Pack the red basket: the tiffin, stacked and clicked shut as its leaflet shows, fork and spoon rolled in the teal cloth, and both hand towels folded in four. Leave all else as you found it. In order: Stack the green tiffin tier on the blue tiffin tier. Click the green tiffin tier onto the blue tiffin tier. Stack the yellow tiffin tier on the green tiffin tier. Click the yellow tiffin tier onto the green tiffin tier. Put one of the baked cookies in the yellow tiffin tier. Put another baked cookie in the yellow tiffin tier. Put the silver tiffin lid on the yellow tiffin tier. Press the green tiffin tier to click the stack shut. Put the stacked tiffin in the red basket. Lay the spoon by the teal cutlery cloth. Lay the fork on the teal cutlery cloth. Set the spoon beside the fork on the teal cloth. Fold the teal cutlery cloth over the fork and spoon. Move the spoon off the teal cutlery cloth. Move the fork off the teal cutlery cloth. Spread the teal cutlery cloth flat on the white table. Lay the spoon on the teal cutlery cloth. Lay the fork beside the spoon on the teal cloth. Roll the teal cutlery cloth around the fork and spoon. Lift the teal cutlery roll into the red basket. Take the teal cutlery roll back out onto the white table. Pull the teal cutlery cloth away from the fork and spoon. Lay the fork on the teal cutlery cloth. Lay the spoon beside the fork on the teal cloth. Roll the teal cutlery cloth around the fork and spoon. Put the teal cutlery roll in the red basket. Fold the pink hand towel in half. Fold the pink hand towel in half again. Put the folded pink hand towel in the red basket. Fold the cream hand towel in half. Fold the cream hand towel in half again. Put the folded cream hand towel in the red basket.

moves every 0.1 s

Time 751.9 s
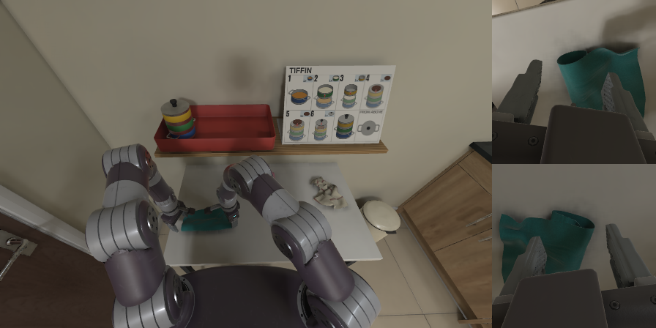C548 R483705346501600500549500413067e505587318 L425704342500600500531500595068e432581321 E500548

R501501501500517500500 L501501501500483501500
R501502501500518501500 L501501501500483501500
R501502500501518501500 L501502501500484500500
R501502500501517500500 L501502500500484500500
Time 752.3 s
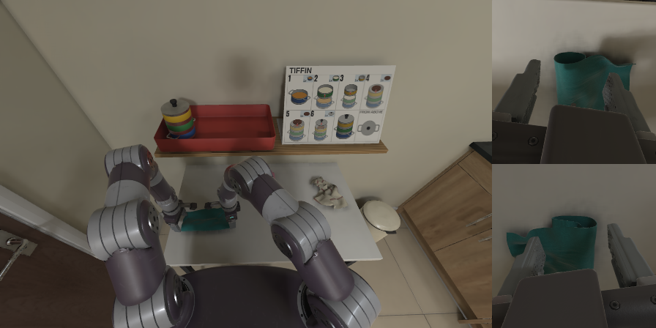C548 R483706346500600499528499404070e505589319 L425705342499600500510500600071e433582322 E500548

R500501500500514500500 L501501499500487500500
R500500499500510500500 L501500499501490500500
R501500499500506500500
hold
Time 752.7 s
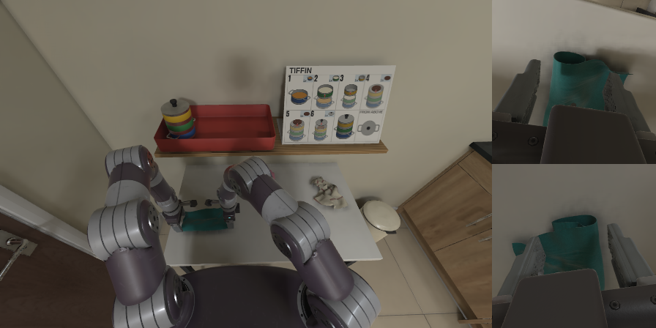C548 R483707346500600500509500400070e505589319 L425706343500600501492499600071e433582322 E500548

L501499499500500500500
hold
L500500500
R501502499 L500502499
R501505499500500500503 L501505499
